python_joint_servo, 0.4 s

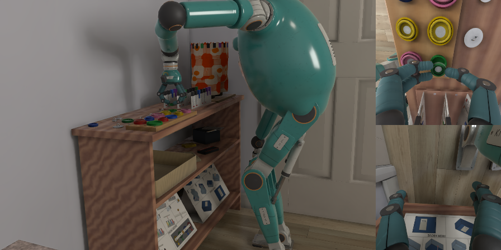R joints 12 6 -17 36 4 -24 -74, 108 -232 265, 0 1 -100, -3 100 1, 126, tips 0 -75 146, 12 74 147, -12 74 147. L joints 86 74 -82 124 -103 71 66, 400 228 767, 0 0 -100, 100 -9 0, 21, tips 0 20 130, 12 -17 131, -12 -18 131. Torso joints 417. Base. Camera -175 1651 995, 33 -92 -20, -94 -33 -3
right.servo_j([0.203, 0.100, -0.303, 0.625, 0.070, -0.418, -1.289])
right.gripper.move(0.126)
right.move_thumb(0.000, -0.075, 0.146)
right.move_index(0.012, 0.074, 0.147)
right.move_middle(-0.012, 0.074, 0.147)
left.servo_j([1.509, 1.300, -1.432, 2.158, -1.802, 1.244, 1.153])
left.gripper.move(0.021)
left.move_thumb(0.000, 0.020, 0.130)
left.move_index(0.012, -0.017, 0.131)
left.move_middle(-0.012, -0.018, 0.131)
torso.move(0.417)
base.move(0.000, 0.000, 0.000)

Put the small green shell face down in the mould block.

right.servo_j([0.204, 0.100, -0.303, 0.624, 0.070, -0.417, -1.289])
left.servo_j([1.485, 1.281, -1.440, 2.135, -1.827, 1.227, 1.150])
left.gripper.move(0.006)
left.move_thumb(0.000, 0.015, 0.127)
left.move_index(0.012, -0.013, 0.129)
left.move_middle(-0.012, -0.012, 0.129)
